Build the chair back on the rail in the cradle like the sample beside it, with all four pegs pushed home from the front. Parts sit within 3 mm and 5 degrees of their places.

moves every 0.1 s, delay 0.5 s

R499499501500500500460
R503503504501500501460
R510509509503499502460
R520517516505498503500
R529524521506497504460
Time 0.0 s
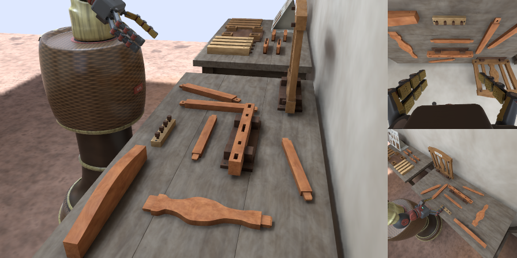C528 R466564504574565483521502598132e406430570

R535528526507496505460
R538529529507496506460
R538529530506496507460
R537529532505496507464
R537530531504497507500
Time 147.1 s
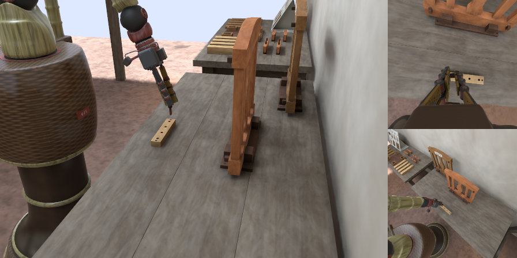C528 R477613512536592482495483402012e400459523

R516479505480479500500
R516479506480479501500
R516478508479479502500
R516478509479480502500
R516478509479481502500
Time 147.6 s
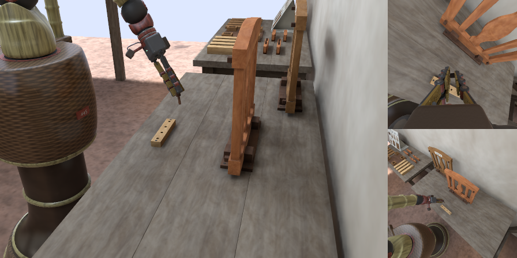C528 R484603513548581466531449420012e396459527

R516478509479481503500
R516478509479481504500
R515478509478481504500
R516477509478482503500
R516477509478482503500
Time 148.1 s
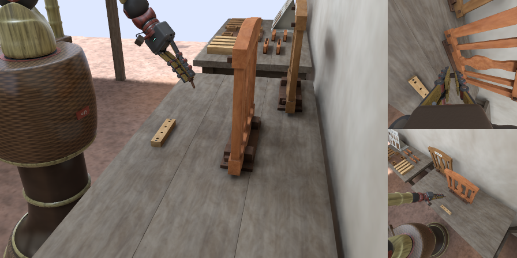C528 R494593517561568459556427462012e396458530

R516478508478482504500
R516477507478482504500
R516477506477483505500
R516478505477483504500
R517479505477483504500
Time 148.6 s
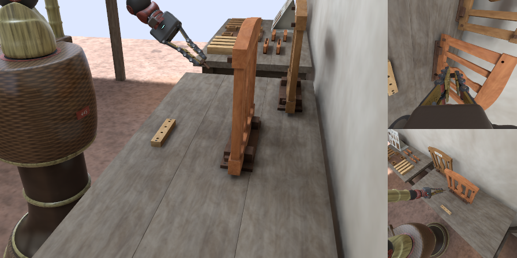C528 R503581522572555457566426515012e399455533

R517480503477483504500
R517482502478483504500
R516484501479483503500
R513487499481485503500
R511490499484488502500
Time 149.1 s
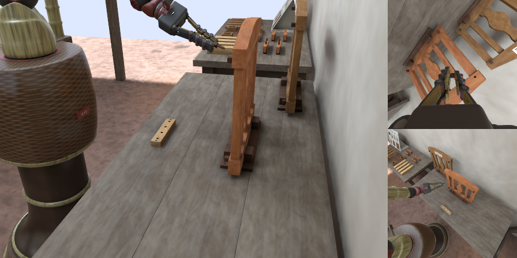C528 R513570526581544462557449564012e401452533

R508493499488491502500
R505496499492494501500
R502497499495496500500
R501498499497498500500
R500498499498499500500
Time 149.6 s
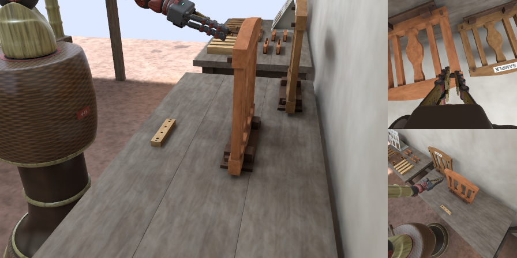C528 R522562527589537472535485592012e402451531

R499498499499499500500
hold
hold
hold
R500498499500500501500
